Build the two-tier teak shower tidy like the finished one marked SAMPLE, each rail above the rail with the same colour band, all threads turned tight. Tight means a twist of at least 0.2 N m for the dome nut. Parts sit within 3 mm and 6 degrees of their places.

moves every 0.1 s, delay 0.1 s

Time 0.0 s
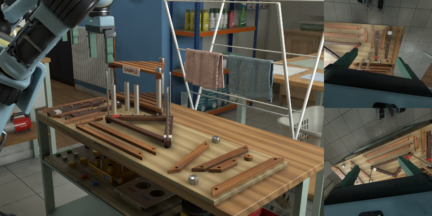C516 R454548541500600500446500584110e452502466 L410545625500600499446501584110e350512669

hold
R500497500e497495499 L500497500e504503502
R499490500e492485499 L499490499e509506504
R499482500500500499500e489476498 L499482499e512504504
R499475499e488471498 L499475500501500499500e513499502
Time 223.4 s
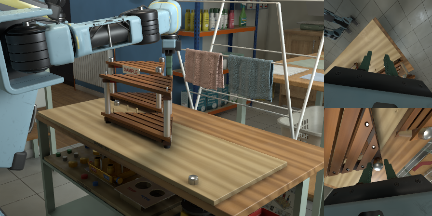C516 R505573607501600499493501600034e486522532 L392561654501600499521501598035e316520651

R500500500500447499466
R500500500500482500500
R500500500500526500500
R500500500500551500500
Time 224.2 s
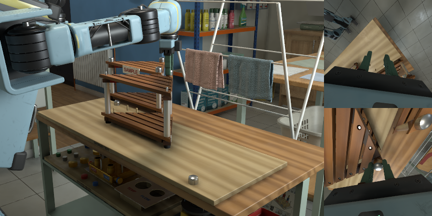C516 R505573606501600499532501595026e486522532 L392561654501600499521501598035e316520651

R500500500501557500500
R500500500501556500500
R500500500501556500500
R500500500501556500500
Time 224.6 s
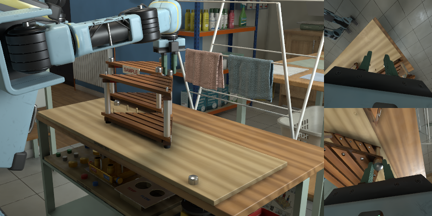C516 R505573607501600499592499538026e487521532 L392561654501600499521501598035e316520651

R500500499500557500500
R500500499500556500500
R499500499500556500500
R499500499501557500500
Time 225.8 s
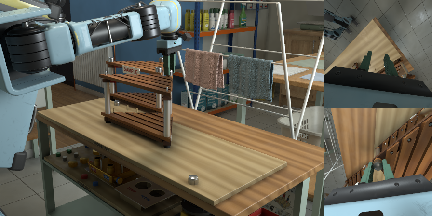C516 R506573606501600499443500418027e486520531 L392560654501600499521501598035e316520651

R499500501501556501500
R499500501501556501500
R499500501501542500500
R499500501500519500500
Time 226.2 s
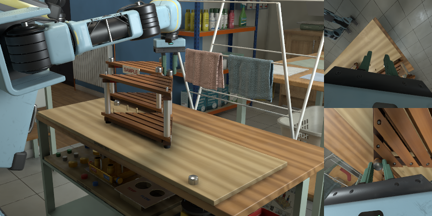C516 R505573606501600499401501486026e486519531 L392561654501600499521501598035e316520651

hold
hold
R500500501500476500510
R500500501500452500507
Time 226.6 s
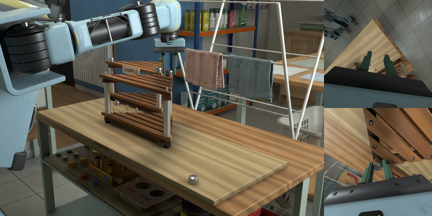C516 R505573606501600499400501490026e486519532 L392561654501600499521501598035e316520651

R500500500500443500500
R500500499500443500500
R500500499500444500500
R500500500499444500500
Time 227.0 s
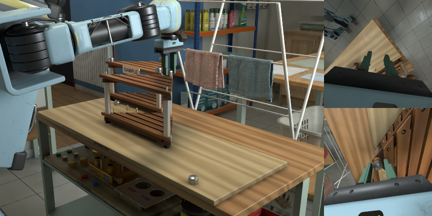C516 R505573606501600500442500419033e486520531 L392561654501600499521501598035e316520651

R501501500499444499500
R500500501500444499500
R500500500500444500500
R500500500500443500500
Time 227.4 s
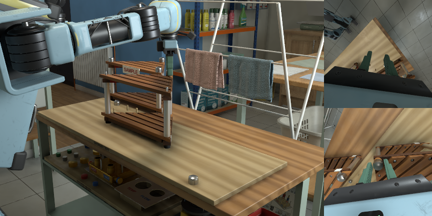C516 R505573607501600499522499402033e486521531 L392561654501600499521501598035e316520651

R501500500500444500500
R500499500500443500500
R499500500499443500500
R500500500499443499500
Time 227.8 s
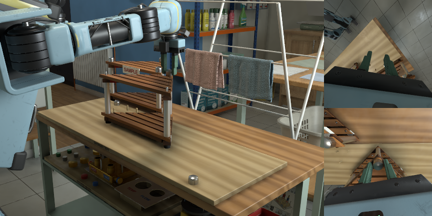C516 R505573606501600499588499453033e487521531 L392561654501600499521501598035e316520651

R500500500500444500500
R500500500500444500500
R500501500500444500500
R500500500500444500500
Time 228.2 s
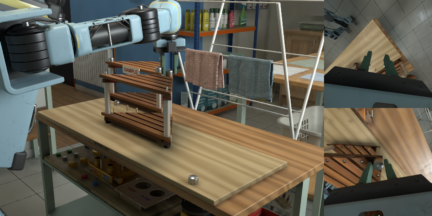C516 R505573606501600499593499536033e487522531 L392561654501600499521501598035e316520651

R500500500500444500500
R500500500499444500500
R500500500499444499500
R500500500500444500500
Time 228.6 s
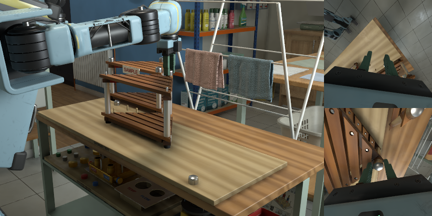C516 R505573606501600499534501594033e487522531 L392561654501600499521501598035e316520651

R501500500500444500500
R500500500500443500500
R500500500500447500467
R500500500500483500500
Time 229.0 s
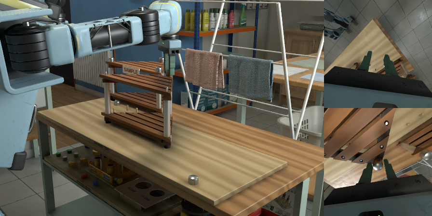C516 R505573606501600500452501588033e487523531 L392561654501600499521501598035e316520651

R500500500500528500500
R500500500500553500500
R500500500500559500500
R500500500500558500500e499495501
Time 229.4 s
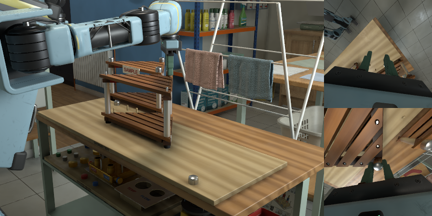C516 R505573606501600500492501600026e487523531 L392561654501600499521501598035e316520651

R500500500500559500500
R500500500500559500500
R500500500501559500500
R500500500501559500500
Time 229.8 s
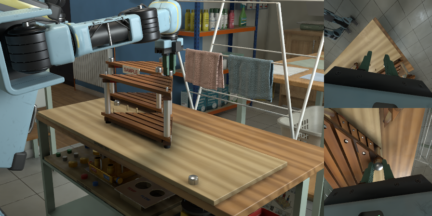C516 R505573606501600499572500569026e486521532 L392561654501600499521501598035e316520651

R500500500501559500500
R500500500501558500500
R500500500500558500500
R500500500500559500500
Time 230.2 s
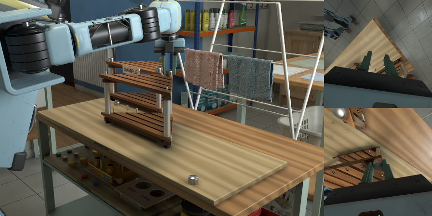C516 R505573607501600499599499487026e487521531 L392561654501600499521501598035e316520651

R499500500501559500500
R499500500501558500500
R499500500501558501500
R499500500501559501500
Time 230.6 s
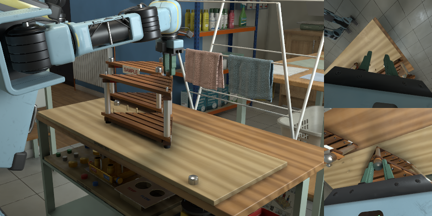C516 R505573606502600499553498415026e487521531 L392561654501600499521501598035e316520651

R499500500501559501500
R499500500501558501500
R499500500501558501500
R500500500500540500500
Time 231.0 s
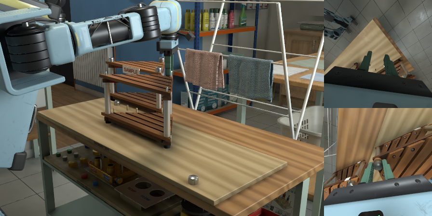C516 R505573606501600500469500405026e487520531 L392561654501600499521501598035e316520651

R500500500500517500500
hold
hold
R501500500500480500510
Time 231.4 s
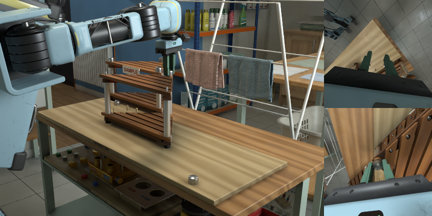C516 R505573607501600500446500416027e487520531 L392561654501600499521501598035e316520651

R501500499499460500507
R500500500499453500500
R499500501500452500500
R500500500500452500500
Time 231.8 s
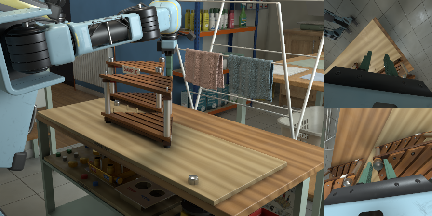C516 R505573607501600499499499400034e486521532 L392561654501600499521501598035e316520651

R501499499500452499500
R501499500500452499500
R500500500500459500467
R499501500500492500500
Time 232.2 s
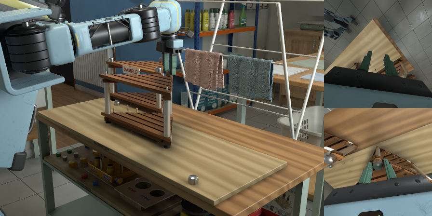C516 R505573606501600499565499424033e487521531 L392560654501600499521501598035e316520651

R500500500500528500500
R500500500500545500500
R500501500501548500500
R500501500501548500500e500495500
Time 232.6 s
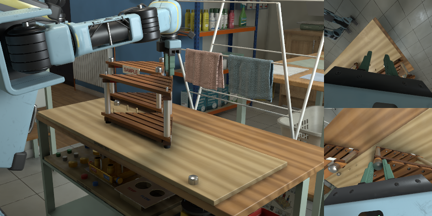C516 R505573606501600499531499405027e487521531 L392561654501600499521501598035e316520651

R500501500500544501500
R500500500500528501500
R500500500500510500500
hold
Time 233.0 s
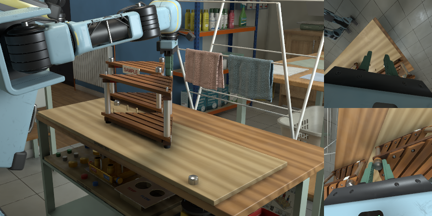C516 R505573606501600499481499402026e486520531 L392561654501600499521501598035e316520651

hold
R500500500500520500500
R500500500500540500500
R500500500500548500500
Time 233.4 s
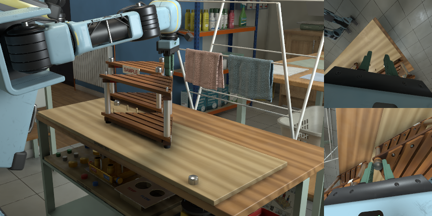C516 R505573606501600499461500408026e486520531 L392561654501600499521501598035e316520651

R500500500501548500500
R500500500501548500500
R501500499501545500500
R500500499500528500500
